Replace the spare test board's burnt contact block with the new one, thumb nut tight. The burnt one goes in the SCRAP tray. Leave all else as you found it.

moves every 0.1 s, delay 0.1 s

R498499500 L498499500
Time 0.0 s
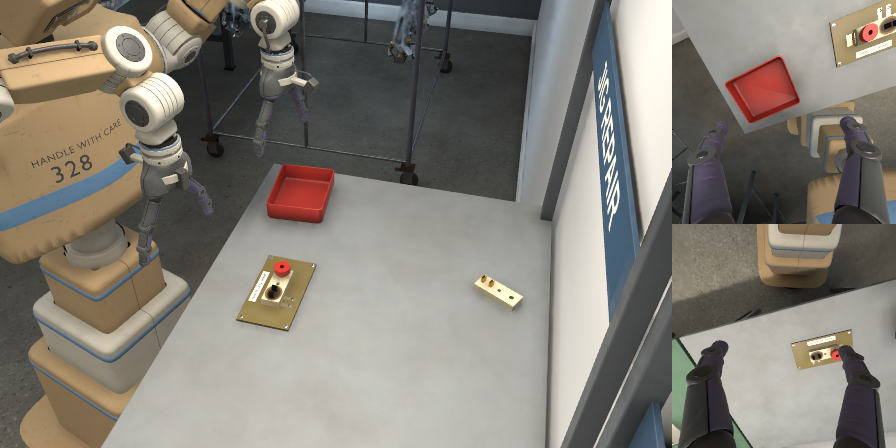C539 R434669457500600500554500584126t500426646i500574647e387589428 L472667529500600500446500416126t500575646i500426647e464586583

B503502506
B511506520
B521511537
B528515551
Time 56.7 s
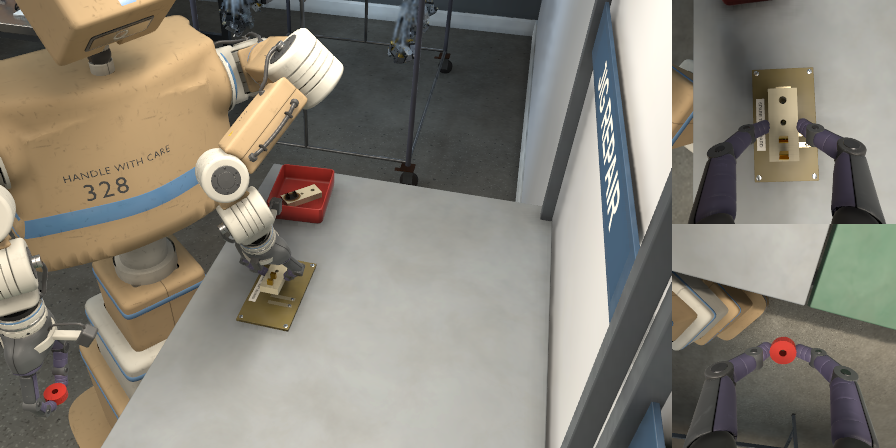C539 R400689392500600500494500400023t500479646i500518645e349598395 L471704468512591541596500473027t500521645i500478645e485608479

hold
L500499502
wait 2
L500500501
L500501500
L500502500
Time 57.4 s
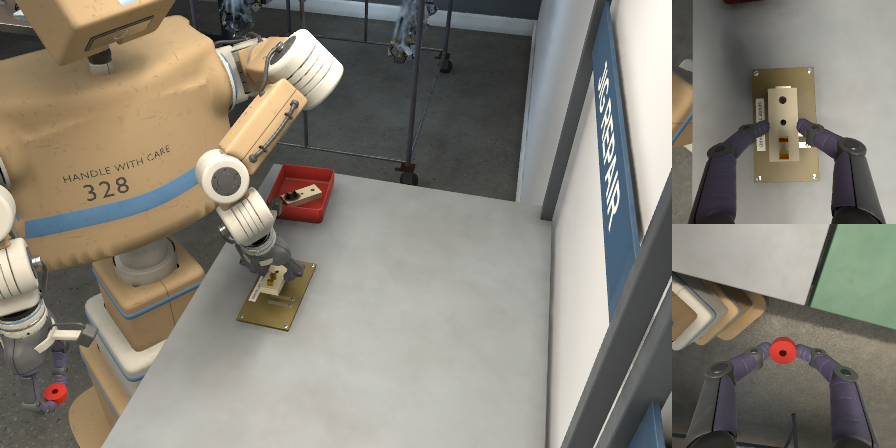C539 R400689392500600500494500400023t500479646i500518645e349598395 L471704468511591541596500473027t500521645i500478645e485609479

L500502501
L500503502
L500503502
L501504502
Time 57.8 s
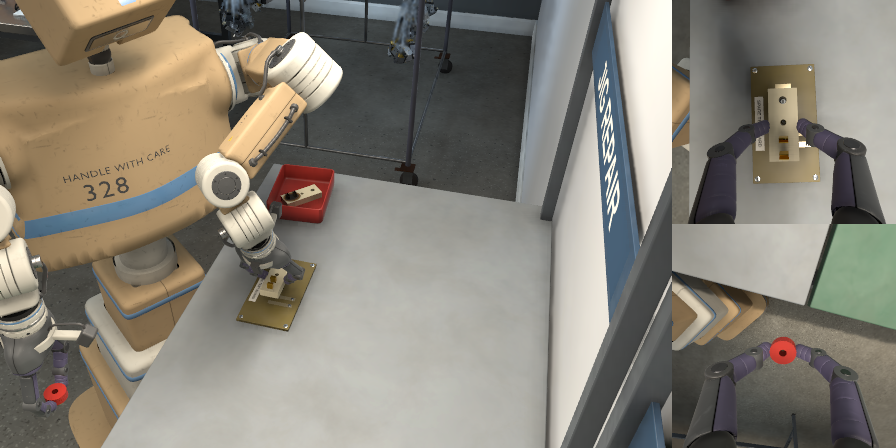C539 R400689392500600500494500400023t500479646i500518645e349598395 L471706467511590541596500473027t500521645i500478645e485610478

L501505502
L500506501
L500506501
L500506502
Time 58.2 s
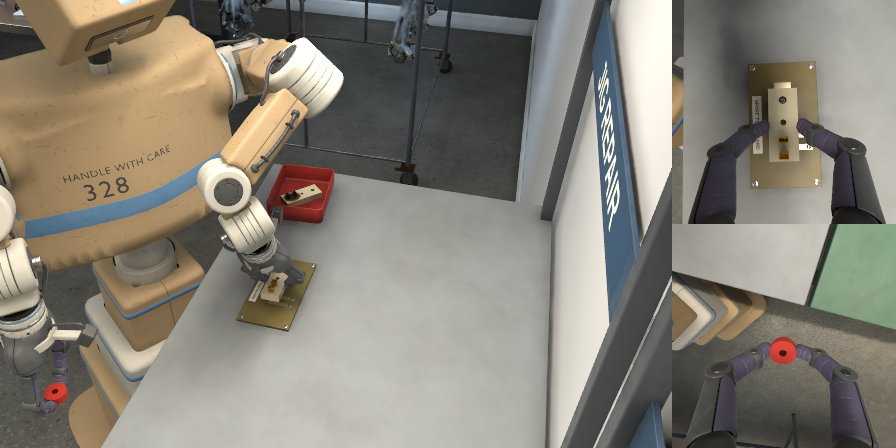C539 R400689392500600500494500400023t500479646i500518645e349598395 L471708467512590541596500473027t500521645i500478645e485612478

L500506502
L500504501
L500503501
hold
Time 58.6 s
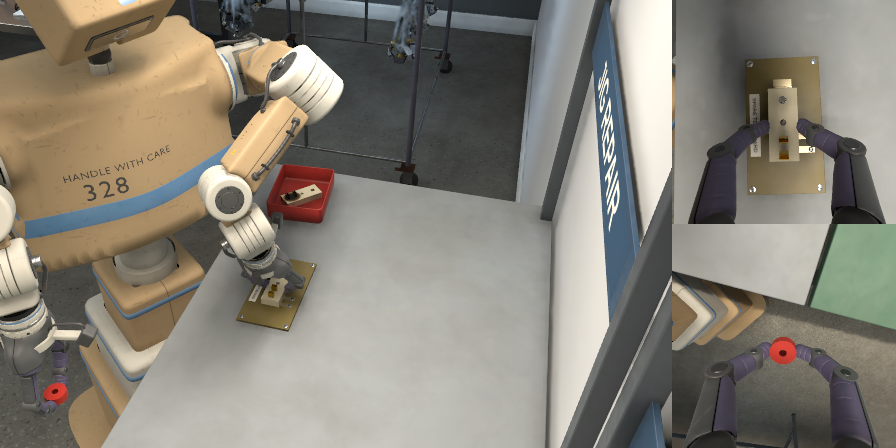C539 R400689392500600500494500400023t500479646i500518645e349598395 L471711467512590541596500473027t500521645i500478645e485614477

hold
L500500502t500477491i500536483
Lt500491497i500515495
Rt500521491i500474489 L500499502t500501500i500499500
L500498502t500503500i500497500
Lt500504500i500496500
L500496502t500508500i500493500
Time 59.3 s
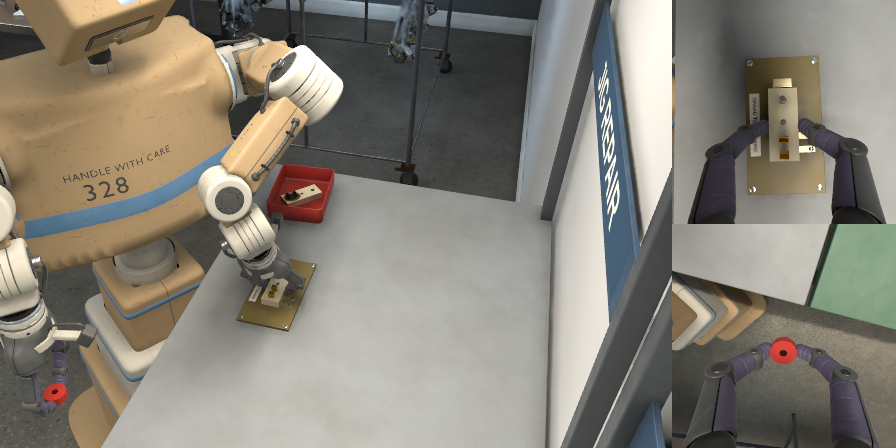C539 R400689392500600500494500400023t500480646i500519645e349598395 L471711467512591541596500473032t500524645i500476646e485614477

L500489502i500493501
L500480501t500505501
L500470501
L500464502
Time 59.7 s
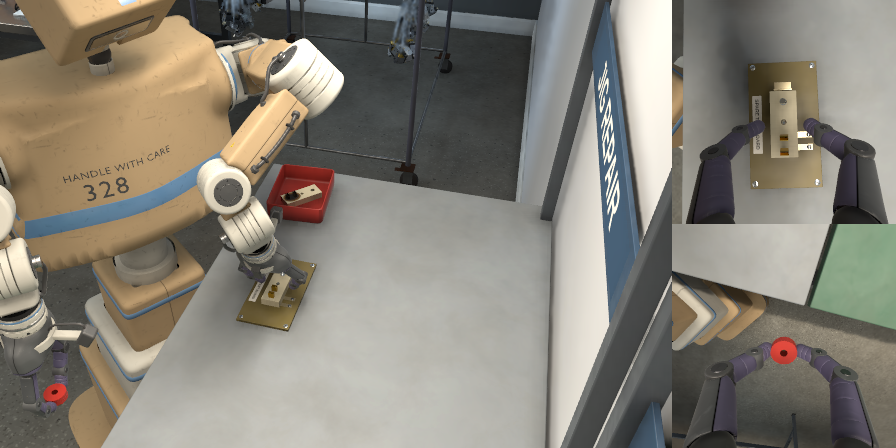C539 R400689392500600500494500400023t500480646i500519645e349598395 L471708467512591541596500473045t500531645i500470646e486611478

Rt500519492 L500468502
L500476502e493481508
L500486501e494487505
Le497496501
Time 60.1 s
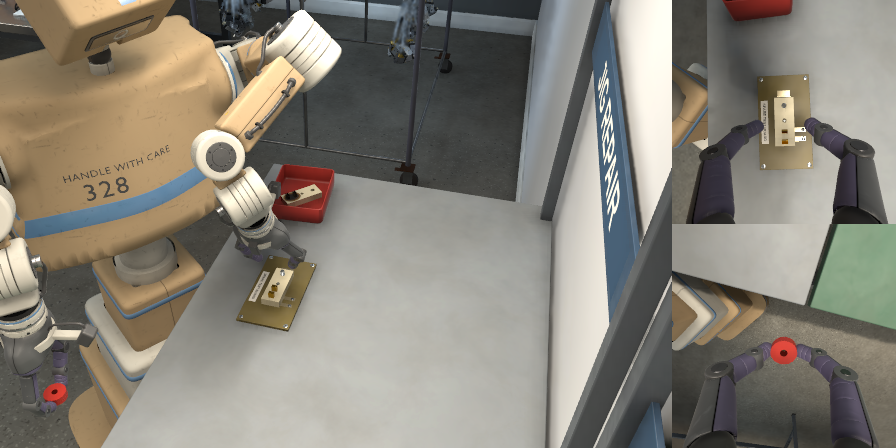C539 R400689392500600500494500400023t500480646i500519645e349598395 L471694467511591541596500473047t500532646i500468647e484601482

hold
hold
hold
L500499502 B500500506
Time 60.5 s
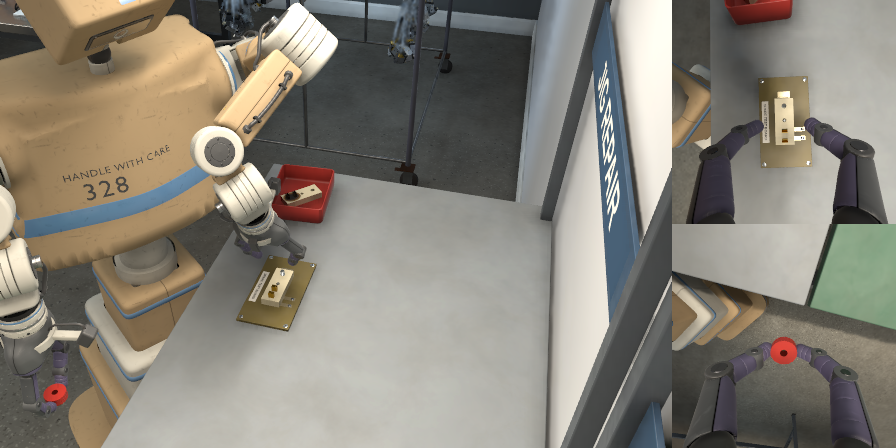C539 R400689392500600500494500400023t500480646i500519645e349598395 L471693467511591541596500473047t500532646i500468647e483600483

B500500517
B501500530
B501500541
B501500551
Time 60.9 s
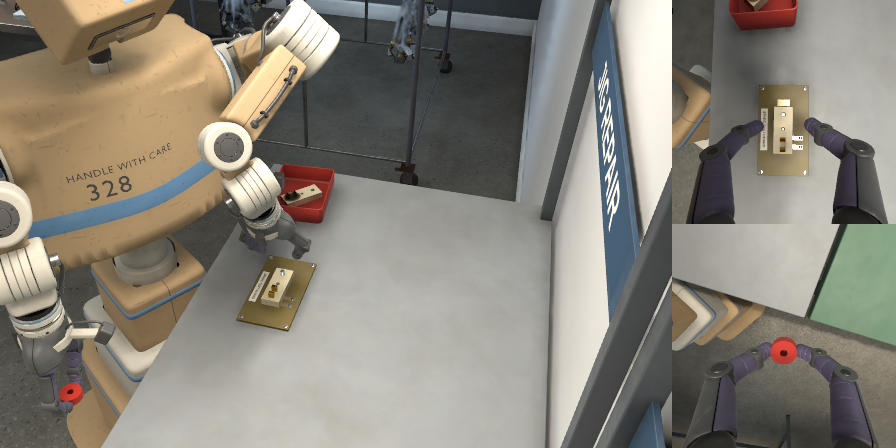C539 R407689392500600500500500400023t500480646i500519645e355598392 L473693472509590542598500479047t500532646i500468647e484600487

L500499502 B501500561
B501501568
B501501573
B501500575
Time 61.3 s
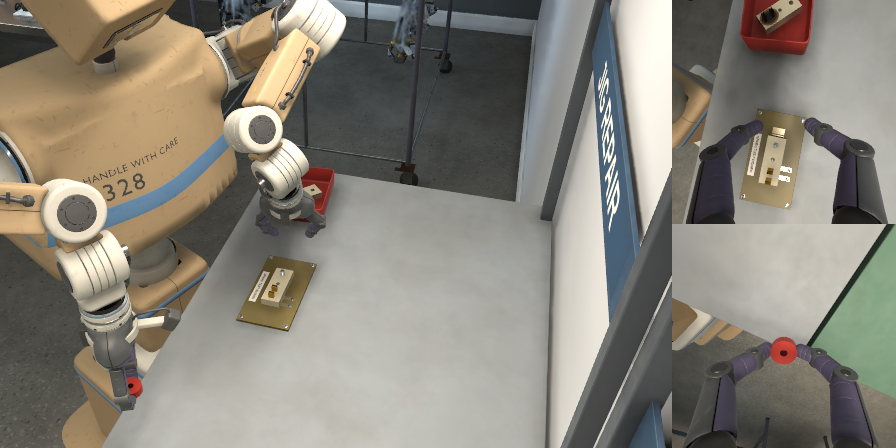C539 R429689395500600500519500402023t500480646i500519645e376598386 L478693486501591543600500499047t500532646i500468647e487600502

B501500575
B502500575
B502501572
B501501568
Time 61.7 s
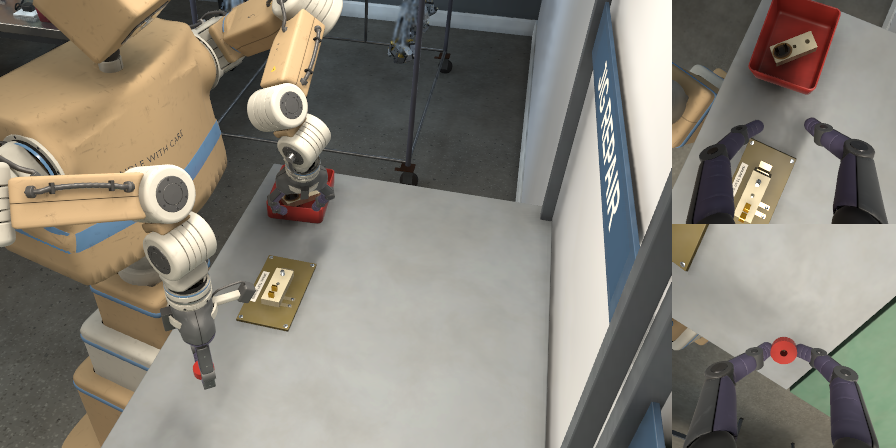C539 R453689404500600500541500409023t500480646i500519645e404598383 L481693504491591542598500521047t500532646i500468647e485600521

B501500559
B501500549
B500500539
B500500528
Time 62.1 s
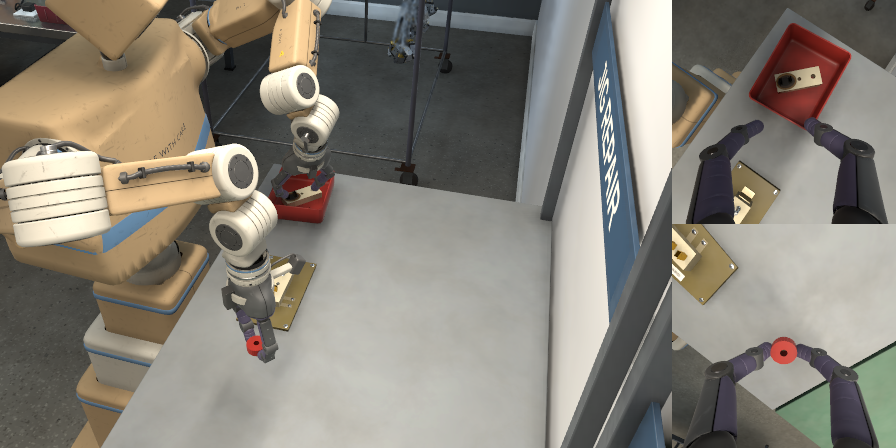C539 R469689415500600500556500417023t500480646i500519645e426598386 L480693518484591539593500538047t500532646i500468647e481600537

B500500516
hold
hold
hold
